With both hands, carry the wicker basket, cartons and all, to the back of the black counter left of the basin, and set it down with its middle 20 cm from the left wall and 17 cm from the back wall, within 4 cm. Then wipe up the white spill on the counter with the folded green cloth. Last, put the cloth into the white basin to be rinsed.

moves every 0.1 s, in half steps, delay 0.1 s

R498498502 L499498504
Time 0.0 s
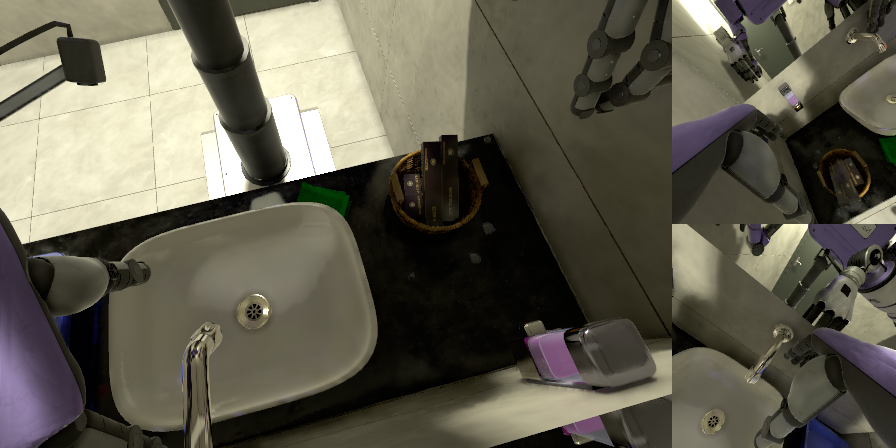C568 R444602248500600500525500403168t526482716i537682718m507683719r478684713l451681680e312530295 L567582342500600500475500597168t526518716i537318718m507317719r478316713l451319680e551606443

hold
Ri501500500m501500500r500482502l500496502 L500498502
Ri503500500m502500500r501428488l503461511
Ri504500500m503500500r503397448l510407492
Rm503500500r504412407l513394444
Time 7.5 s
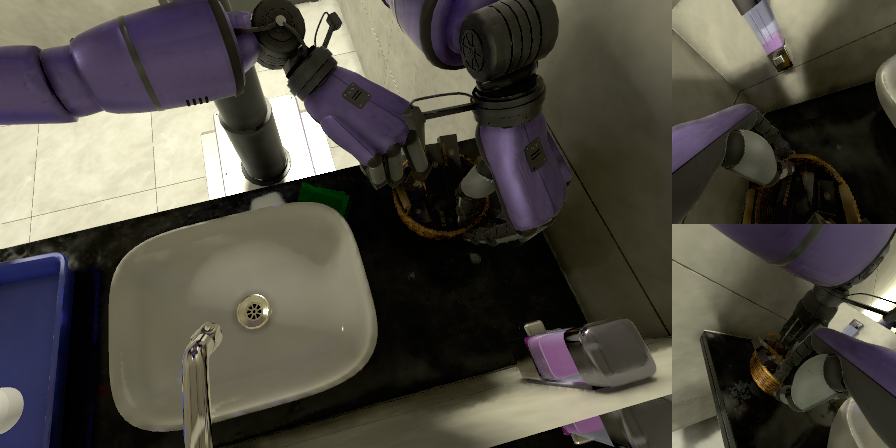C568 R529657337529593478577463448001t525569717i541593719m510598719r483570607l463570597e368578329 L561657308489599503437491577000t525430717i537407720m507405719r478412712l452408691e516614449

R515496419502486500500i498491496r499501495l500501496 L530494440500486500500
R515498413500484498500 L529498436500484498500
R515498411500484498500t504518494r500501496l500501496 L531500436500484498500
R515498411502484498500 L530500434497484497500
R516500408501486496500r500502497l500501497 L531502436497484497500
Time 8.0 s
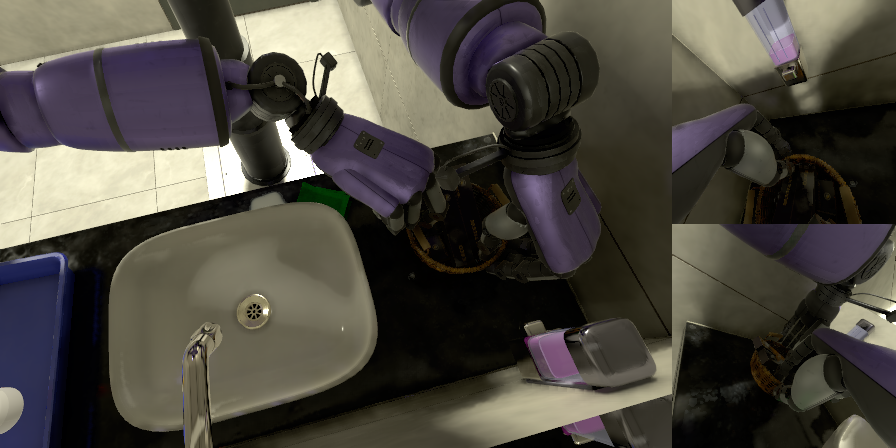C568 R533657315531594483584465459001t525569717i541593719m510598719r483571601l462572591e366568319 L569657291487599503427488568000t525430717i537407720m507405719r478412712l452408691e517611429

R515502411499486496500 L529502438497484497500
R515504419499488496500r499503498l500501499 L526504443497486497500
R513506429499490496500 L522508450495488495500
R510512444499492496500 L516514462495490497500t505483494i498515494m501506497
R508516461500496498500 L510520473497492497500
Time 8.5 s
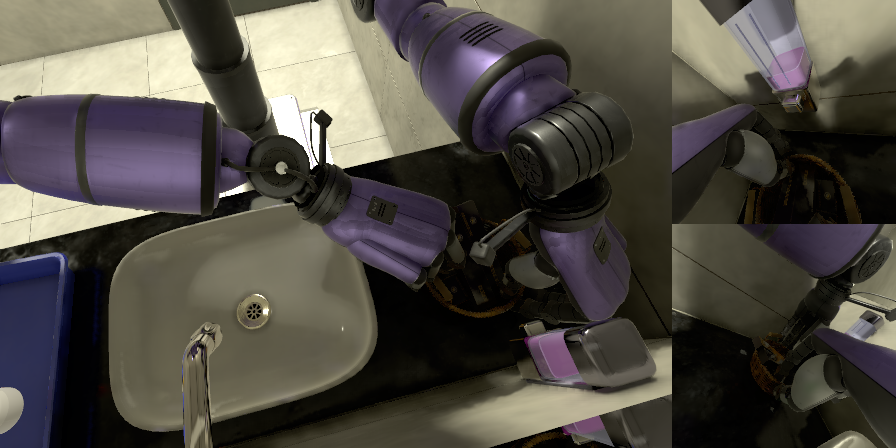C568 R538660294533594488589465471001t525569717i541593719m510598719r482574598l461573589e370557311 L577659275487599502419489558000t525430717i537407720m507405719r478412712l452408691e519606411

R505516476 L506520482
R502518489498502498500 L502520491
R500516498 L500514500
R500508500t503516495r500501499 L498508502t505483494i499514495m500505498r500500501
R498502502t501508498i499496499m500496499r500501500 Lt502492498i500507498m500502499r500499500
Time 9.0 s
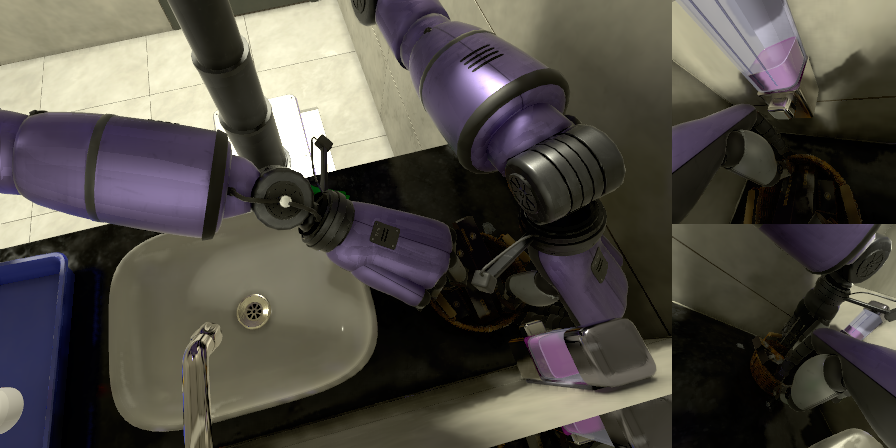C568 R539665289534593489589464472001t525569717i541593719m510598719r482574598l461573589e373557313 L579664270488599501418490556000t525430717i536407720m507405719r478412712l452408691e519604407

Rt500499500i500501500m500501500r500499500l500500501 Lt500501500i500499500m500499500r500500499
Rt500498500i500502500m500502500r500499500l500500501 L498500502t500502500i500499500m500498500r500499499l500498500
Rt500497500i500503500m500503500l501500500 Lt500503500i499497500m500497500r500497500l500496500
Rt500497500i500504500m500503500l501500500 Lt500504500i500497500m500496500r500496500l500495500
Rt501491500i500511500m500509500r500499503l501498503 Lt501509500i499491499m500492500r500488500l500488500
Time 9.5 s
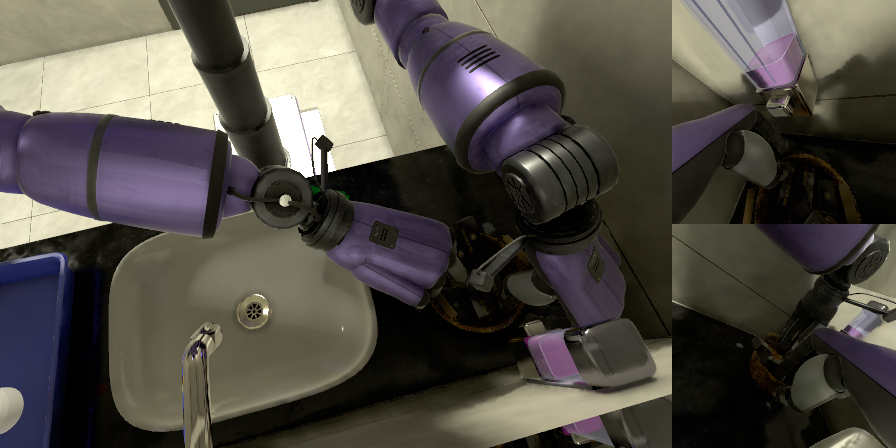C568 R539665288534593488589464472007t525566717i541596719m511601719r483574598l461573589e373558314 L578665270489599501418490556003t525433717i537404720m507402719r478409712l452405691e519605407

Rt501486500i500516500m500513500r500498507l500499506 Lt501509500i500487500m500492500r500488500
Rm500509500r500498506l502495507 Li500491499r500486501l500490500
Rr500498511l502498509 Ll500492500
Rl501500505 Lm500499500
Rr500499508l500501505 Li500501500r500499500l500497500
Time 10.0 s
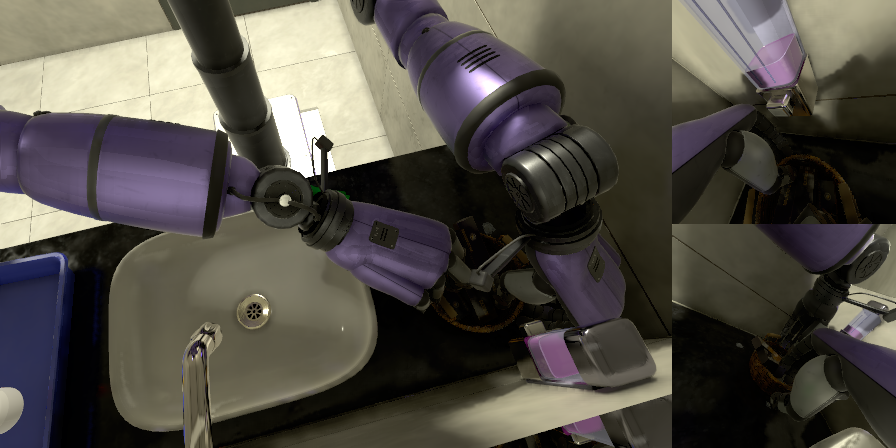C568 R539665288534593488589464472035t526552717i541612719m511613719r483571609l462569599e373559314 L578665270489599500418490556023t526442717i536393719m507394719r478393713l452390691e519605408

Rl500500503
Rr500500503
Rt501499500l501499502
hold
hold
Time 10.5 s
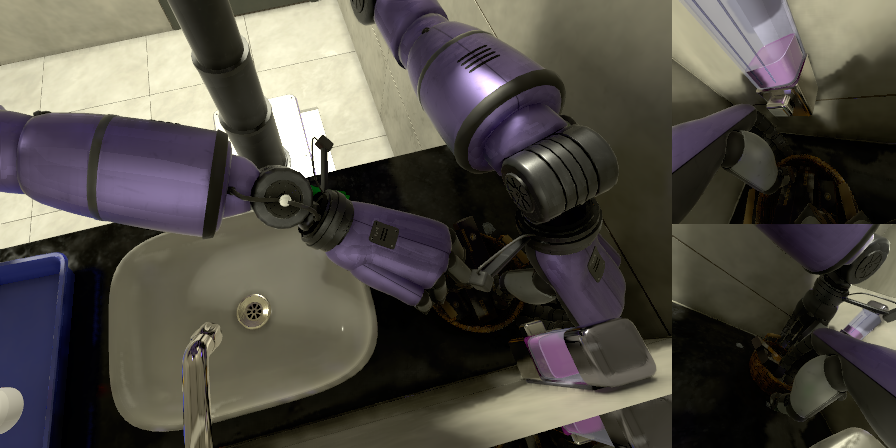C568 R539665288534593488589464472036t526551717i541612719m511613719r483570615l462569603e373559314 L578665270489599500418490556023t526443717i536394719m507393719r478392713l452389691e519605408

R499496504t500499500i500502500m500501500 L498496502t500501500i500499500m500499500r500499500l500499500
R497486505 L498488502
R495474507 L498480502
R489462515498498500500 L497468505
R483456526497498503500t500494500i500506500m500507500 L495460505
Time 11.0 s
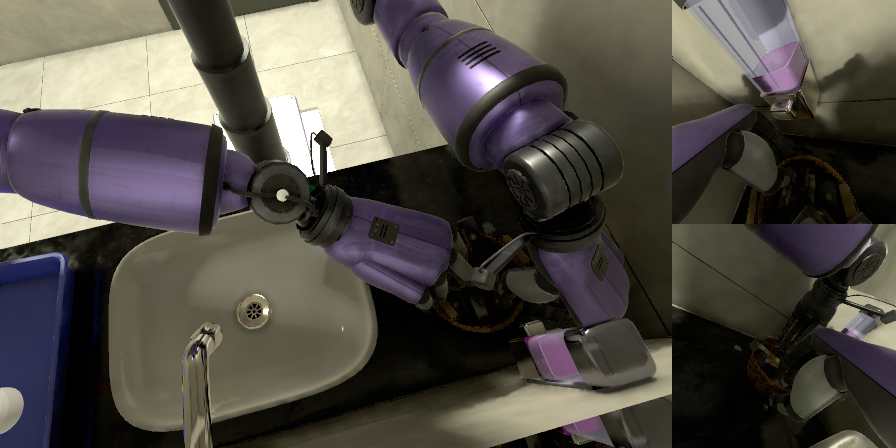C568 R539661289534593488589463472038t526550717i541614719m511614719r483570616l463569604e371557312 L578662271489599500418491556024t526443717i536393719m507393719r478392713l452388691e519605407

R477456542493496506500t500488500i500512500m500512500 L493450506
R472462559490494508500 L490446508
R464478578486492511500 L487444513
R455492592485490514500 L481446516
R449500595483490516500 L476450522
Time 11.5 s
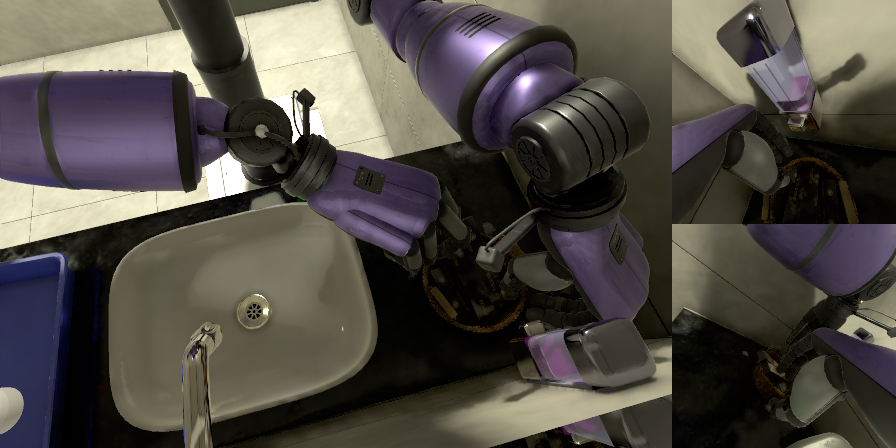C568 R531651302530593479591465478061t526538717i541626719m511626719r483570616l463569604e364554308 L576649273489599499417491556025t526444717i536393719m507393719r478392713l452388691e517604407

R445504594482490518500 L470452523
R437510586480488519500 L468454523
R428512573480488519500 L469454525
R419514559478488519500 L469454525
R410518547478488521500 L468454523
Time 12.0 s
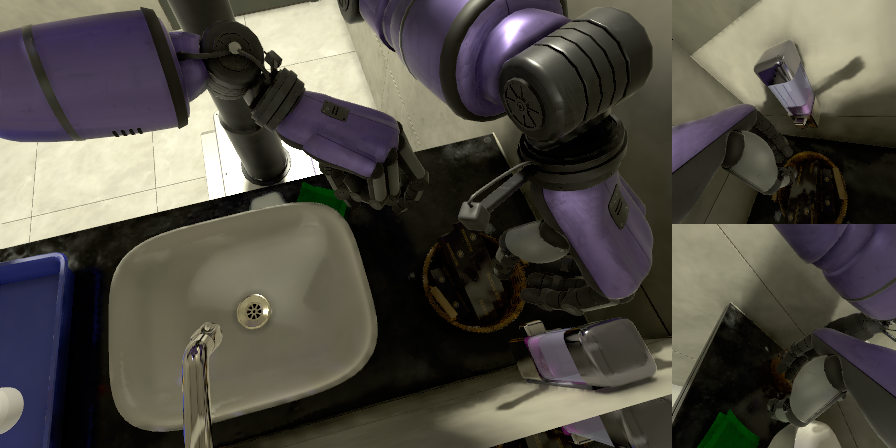C568 R513651322522590463596473492062t526538717i541626719m511626719r483570616l463569604e358555307 L569636279490599499417492556025t526444717i536393719m507393719r478392713l452388691e513606409

R407522533480490521500 L468454523
R413526521484492520500 L468456523
R425526515487494517500 L472462521
R440524507489496513500 L478468519
R460522503494496510500 L485476516
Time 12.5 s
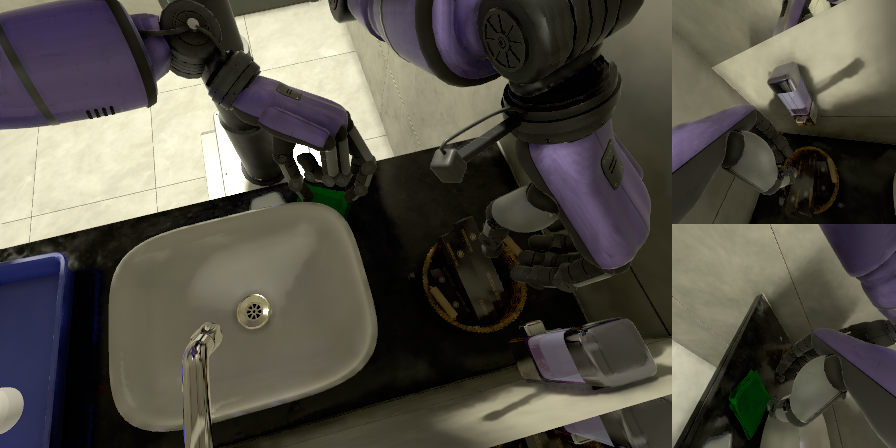C568 R491656328515585449599485503062t526538717i541626719m511626719r483570616l463569604e349556306 L561625284490599499417492556025t526444717i536393719m507393719r478392713l452388691e509606410

R475518499 L490484510
R489508498499500506500 L493492504
hold
R499500504 L498500502500500502500
L501498504
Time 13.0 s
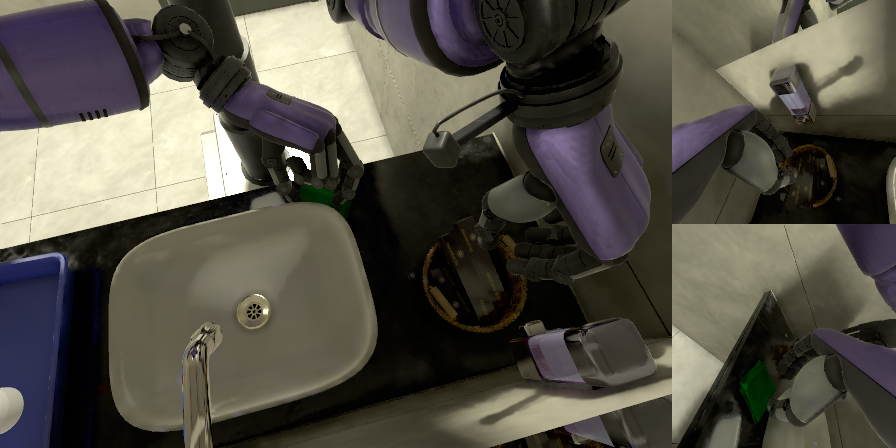C568 R486659327512584447599488505062t526538717i541626719m511626719r483570616l463569604e347556306 L559623286489599500418491556025t526444717i536393719m507393719r478392713l452388691e508606409

R498502502
R498508502
R500516502
R500522502
R498522502
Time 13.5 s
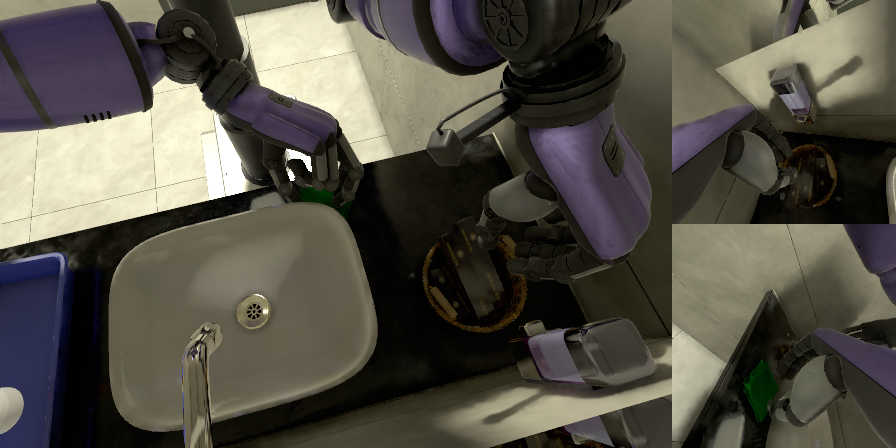C568 R486662327512584447599489504062t526538717i541626719m511626719r483570616l463569604e347557306 L559622286488599500418490556025t526444717i536393719m507393719r478392713l452388691e508606409

R499520504502500500500
R499516504
R498512502
R498508502
R498502502
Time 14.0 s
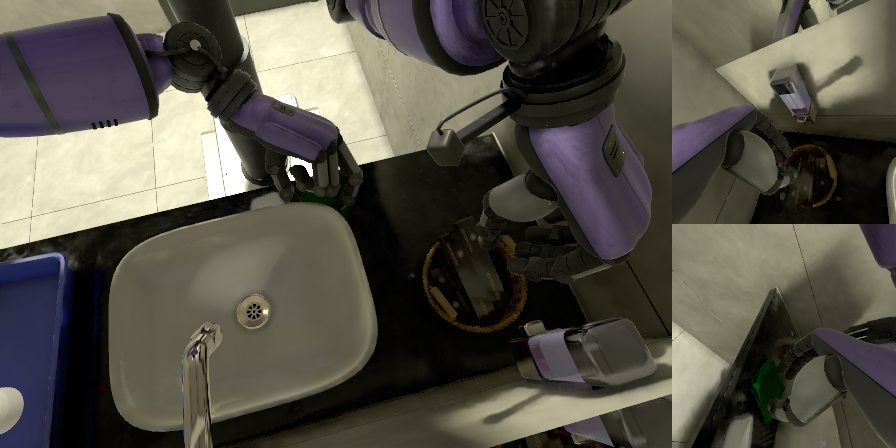C568 R486666327511585448599489504062t526538717i541626719m511626719r483570616l463569604e347560308 L559622286489599500418491556025t526444717i536393719m507393719r478392713l452388691e508606409

hold
R500500502
R500502502t500504500i500496500m500495500
hold
hold
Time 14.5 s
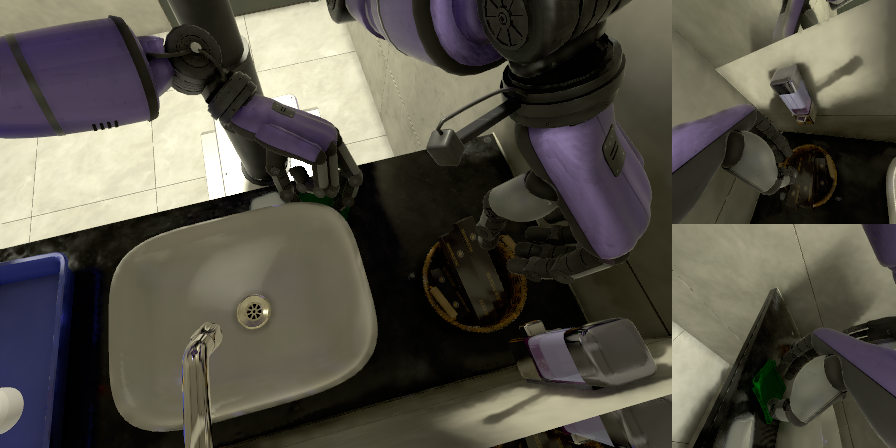C568 R486667327511585448599489504058t526540717i541624719m511623719r483570616l463569604e346561309 L559622286489599500418490556025t526444717i536393719m507393719r478392713l452388691e508606409

Rt500503500i500497500m500495500
Ri500497500
Rt500502500i500497500m500495500
Rt500503500i500497500m500495500
Ri500497500m500495500
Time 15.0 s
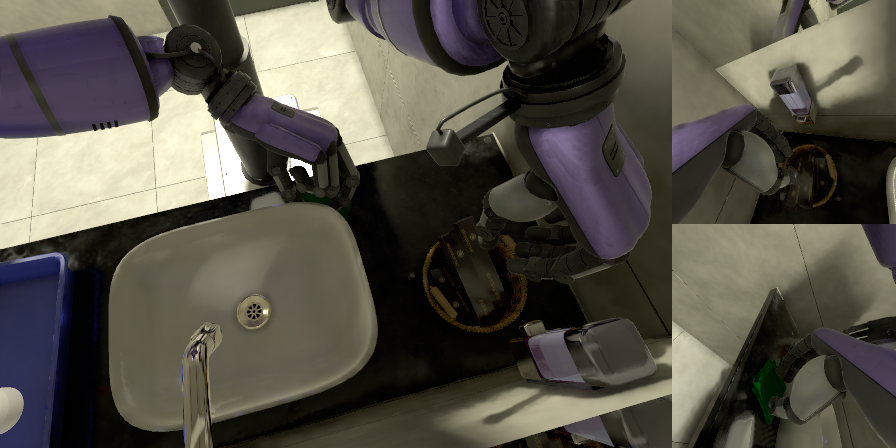C568 R486667327512585448599489504048t527544717i541620719m511616719r483570616l463569604e346561309 L559622286489599500418490556025t526444717i536393719m507393719r478392713l452388691e508606409

Rt500503500i500497500m500495500
Rt500503500i500497500m500495500
Rt500503500i500497500m500495500
Rt500503500i500497500m500495500
Rt499503500i500497500m500495500
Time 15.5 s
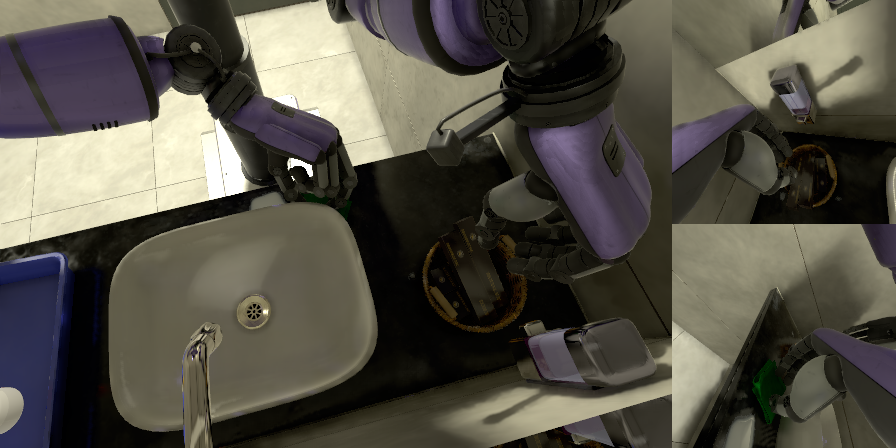C568 R486667327512585448599489504038t527548717i541615719m511608719r483570616l463569604e346561309 L559622286488599500418490556025t526444717i536393719m507393719r478392713l452388691e508606409

Rt499504500i500497500m500495500
Ri500497500m500495500
Rt500504500i500497500m500495500
Rt500504500i500497500m500495500
Rt500504500i500497500m500495500
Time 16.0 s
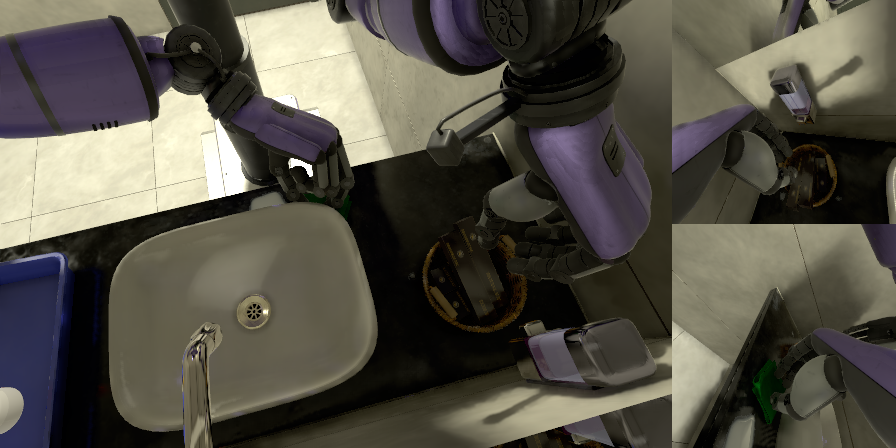C568 R486667327512585448599489504026t526553717i541610719m511600719r483570616l463569604e346561309 L559622286488599500418490556025t526444717i536393719m507393719r478392713l452388691e508606409

Rt500504500i500496500m500495500
Rt500504500m500495500
Rt500504500i500496500m500495500
Rt500504500i500496500
Rt500504500
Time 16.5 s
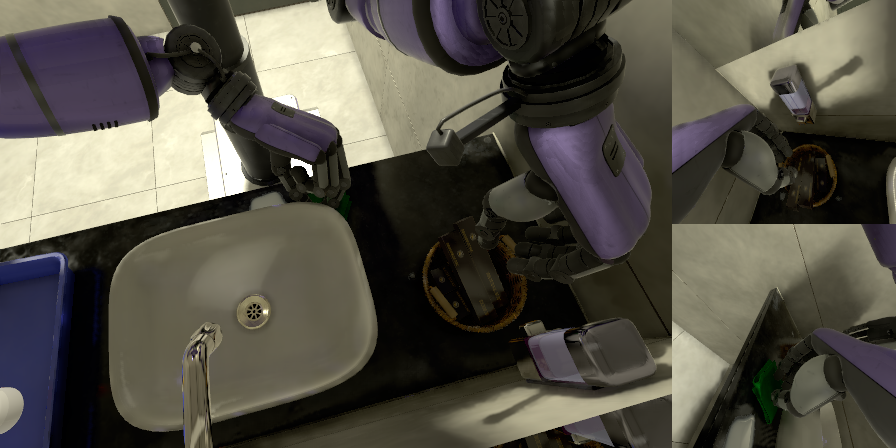C568 R486667327512585448599489504013t526559717i541605719m511593719r483570616l463569604e346561309 L559622286488599500418490556025t526444717i536393719m507393719r478392713l452388691e508606409

Rt500504500i500496500
Rt500504500i500496500
Rt500504500i500496500
Rt500504500i500496500
Rt500504500i500496500
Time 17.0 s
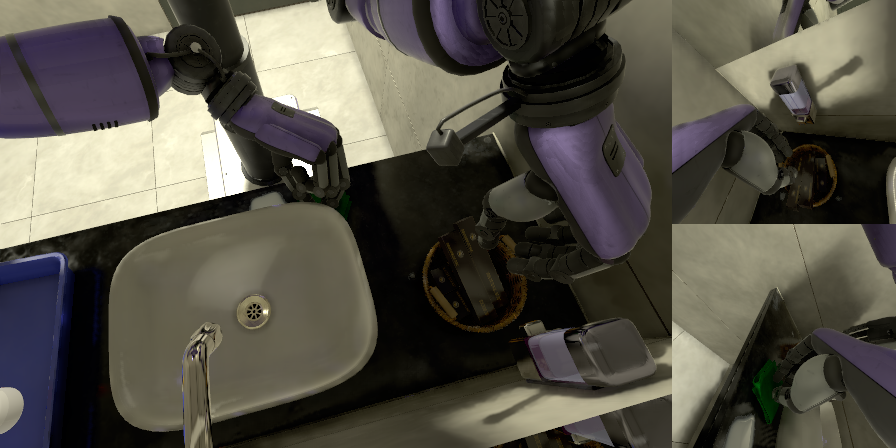C568 R486667327512585448599489504004t527565717i541599719m511592719r483570616l463569604e346561309 L559622286488599500418490556025t526444717i536393719m507393719r478392713l452388691e508606409

R498500502t499504500i500496500
R498502502t499504500i500496500
Rt500504500i500496500
R500502502t501500500i499500500m500499500
Rt501508498i499496499m500495498r500500497l501500498
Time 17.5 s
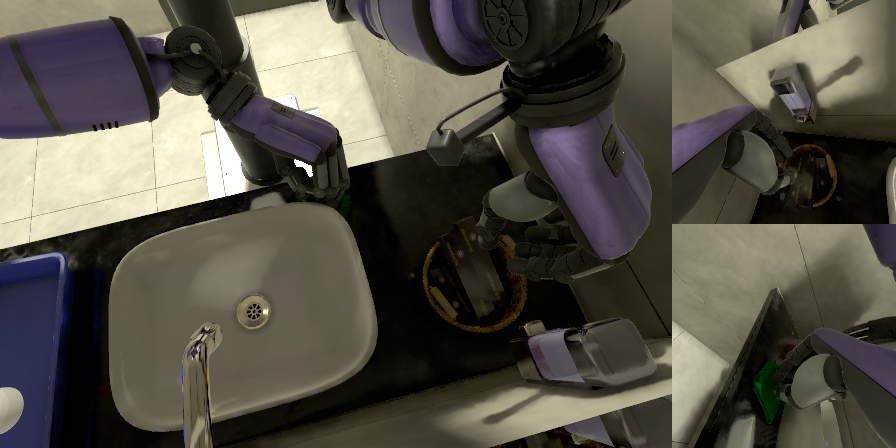C568 R486668327512585448599489504000t526571717i541593719m511592719r483570616l463569604e346561309 L559622286488599500418490556025t526444717i536393719m507393719r478392713l452388691e508606409

Rt502519493i498491496m500490495r500500495l501501496
Rt503530488i497486494m499486492r500500495l501501496
Rt503526489i497488495m499488493r500500495l501501496
Rt502518493i498492497m499491496r500500495l501501496
R498498502500502500500t501513495i499495498m499495497
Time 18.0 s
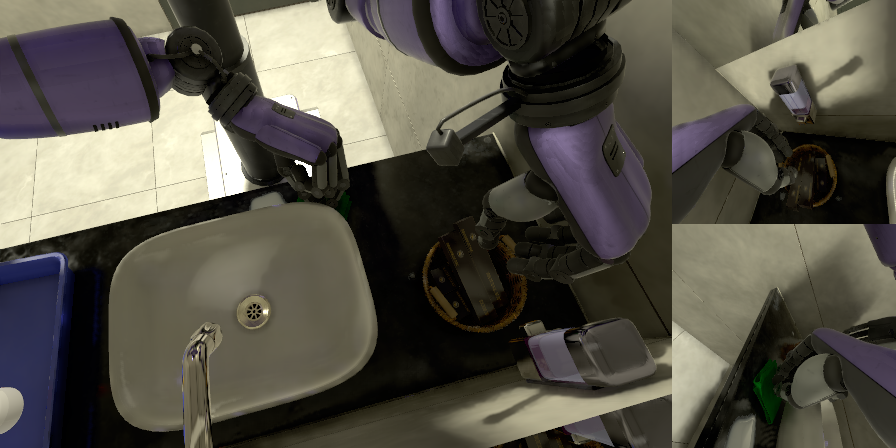C568 R486668327512585448599489504000t527575716i540591718m511589718r483570610l463570599e346561309 L559622286489599500418490556025t526444717i536393719m507393719r478392713l452388691e508606409

R499496504t500500498i501505500m499506500r499500500l501500500
R501492504502502500500t500479501i502517502m500525502r500500504l500499503
R503488503504506501500t500466501i502530502m500534502r499501506
R503488503506508501500t499466502i500520500r500501506l500499503
R508490507509512502500t499481501i499518500m500514500r500500504l500500503
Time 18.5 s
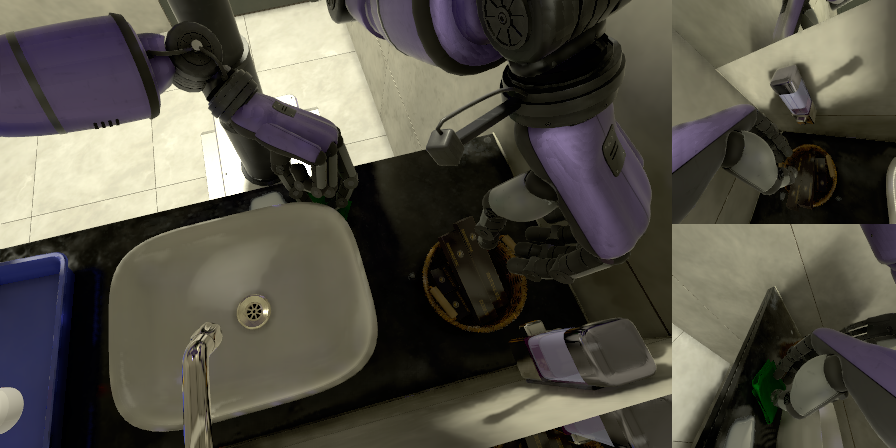C568 R487666328510586450599489500039t527551717i543613720m511617720r483570612l463569599e346561309 L559622286489599500418491556025t526444717i536393719m507393719r478392713l452388691e508606409

R508494507509514502500i499508500r500500503l500500503
R507496505507512503500l500500503
R505496503506508501500t500499500i500503500m500501500
Rl501499502
R501498504500502500500
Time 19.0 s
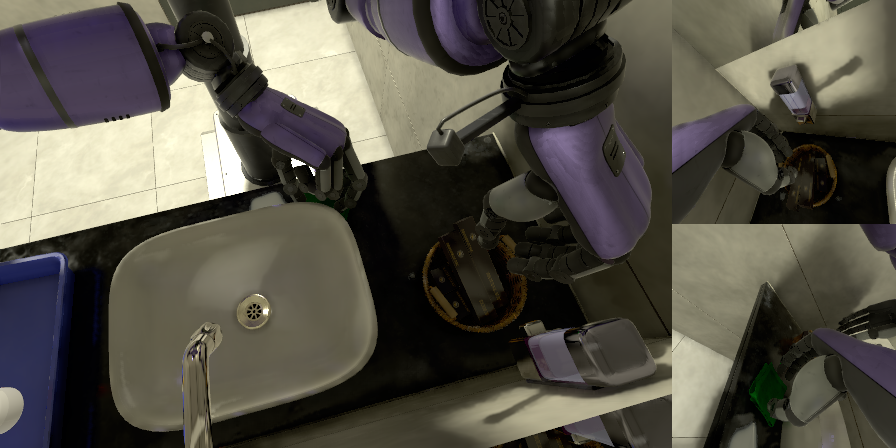C568 R488665329504590456599491490061t526538717i542626720m511625720r483571616l462569604e349562310 L559622286488599500418490556025t526444717i536393719m507393719r478392713l452388691e508606409

hold
R500502502
R498510502
R498518502
R498518502
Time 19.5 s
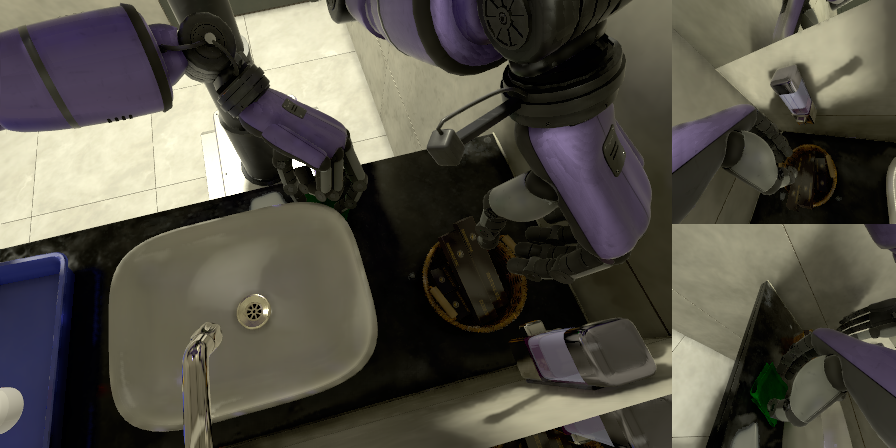C568 R488667329503590456599491489062t526538717i542626720m511626720r483570616l463568605e350563311 L559622286488599500418490556025t526444717i536393719m507393719r478392713l452388691e508606409

R500512502
R498506502
hold
hold
hold
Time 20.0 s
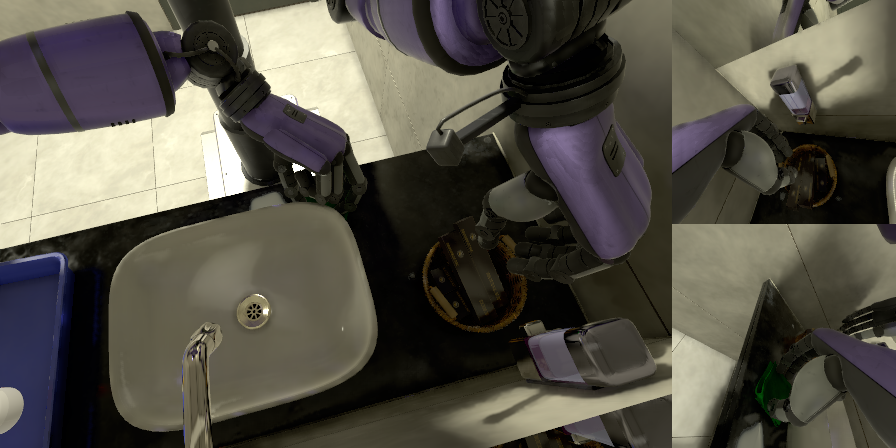C568 R488669329503589455599491489062t526538717i542626720m511626720r483570616l463568605e350565312 L559622286488599500418490556025t526444717i536393719m507393719r478392713l452388691e508606409

hold
R500502502
R500504502
hold
R498502502t501499501
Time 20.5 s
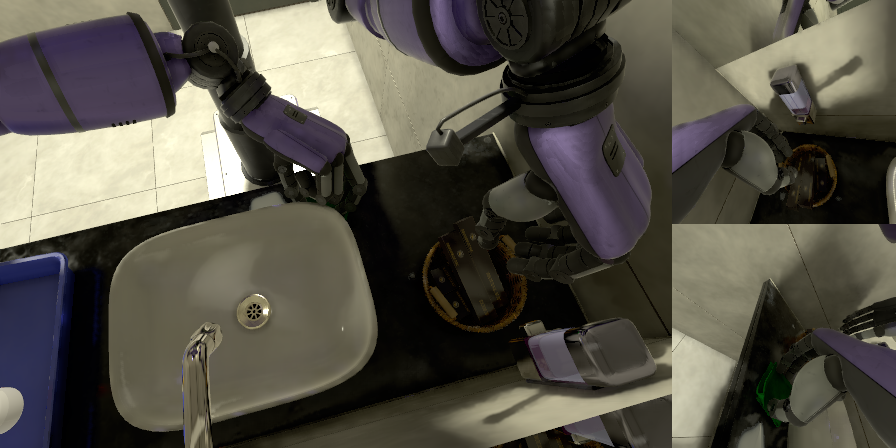C568 R488670329503589455599491489062t526538717i542626720m511626720r483570616l463568605e350565313 L559622286489599500418491556025t526444717i536393719m507393719r478392713l452388691e508606409

R498504502
hold
R498504502
Ri500500499
R498504502
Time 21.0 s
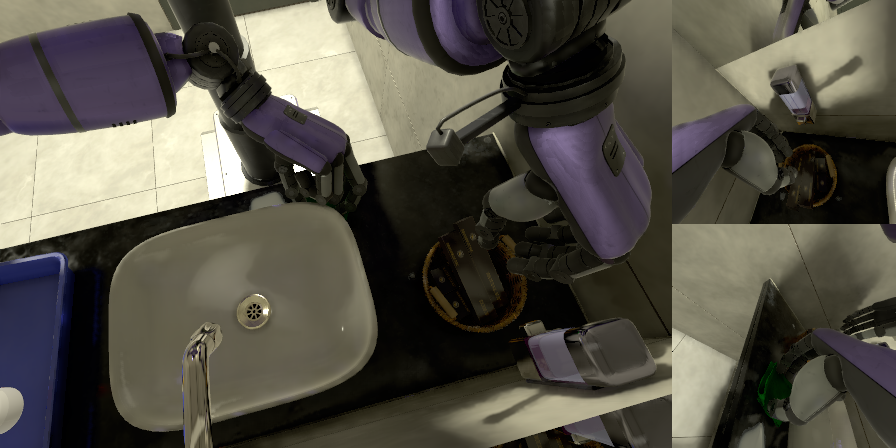C568 R488670329503589455599491489062t526538718i541626720m511626720r483570616l463568605e350565313 L559622286489599500418491556025t526444717i536393719m507393719r478392713l452388691e508606409

R498506502t501506500i500495500m500494500
Ri500497501
R498504502500500498500t501506499i500496500m500494499
Rt501506500i500495500m500494500
R498506500500500498500t501505500i500494500m500494500
